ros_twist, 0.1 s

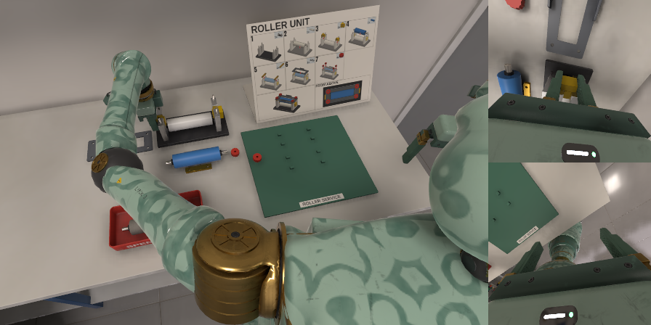R 350 -177 1067, 0 0 -100, -9 -100 0, 110. L 527 538 923, 0 0 -100, 96 29 0, 27. Base. Camera -5 225 1584, 52 3 -85, 7 -100 0

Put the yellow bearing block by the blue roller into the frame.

right_twist: {linear: {x: 0.000, y: 0.000, z: 0.000}, angular: {x: 0.00, y: 0.00, z: 0.00}}
right_gripper: {position: 0.110}
left_twist: {linear: {x: 0.000, y: 0.001, z: -0.022}, angular: {x: 0.00, y: 0.00, z: 0.00}}
left_gripper: {position: 0.017}
cmd_vel: {linear: {x: 0.000, y: 0.000}, angular: {z: 0.00}}
